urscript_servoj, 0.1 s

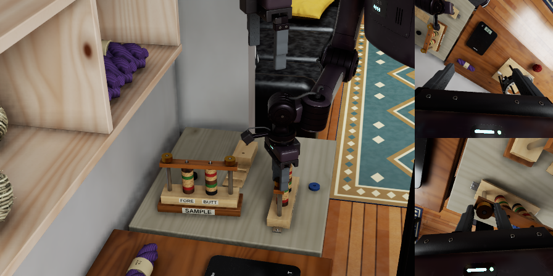R joints 6 5 -50 92 73 -97 159, 369 -44 136, 0 0 -100, -3 -100 0, 37. L joints 148 21 -134 89 -78 52 142, 504 176 597, 0 0 -100, 0 100 0, 110. Torso joints 942. Base. Camera 902 1121 1014, -25 -83 -50, -95 31 -4
servoj([0.0978, 0.0795, -0.8754, 1.6077, 1.2688, -1.7005, 2.7764]) # right
rq_move(169) # right
servoj([2.5771, 0.3748, -2.3308, 1.5537, -1.3551, 0.9067, 2.4810]) # left
rq_move(0) # left
set_torso([0.942])
set_base([0.000, 0.000, 0.0000])

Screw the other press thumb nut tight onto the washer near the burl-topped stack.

servoj([0.1057, 0.0808, -0.8849, 1.6025, 1.3004, -1.7059, 2.7517]) # right
rq_move(158) # right
